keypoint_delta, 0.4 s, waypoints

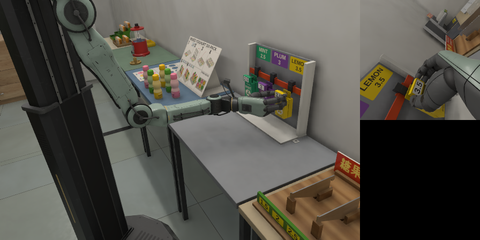R 354 525 1081, 92 -3 39, 39 2 -92, 43, tips 20 25 149, 31 86 150, 9 87 149, -13 52 67. Base. Camera 715, -5 48 87, 100 10 0

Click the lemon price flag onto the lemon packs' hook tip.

R500500500497501509504500491t500494500i500507500m500507500r500499501 B500500500
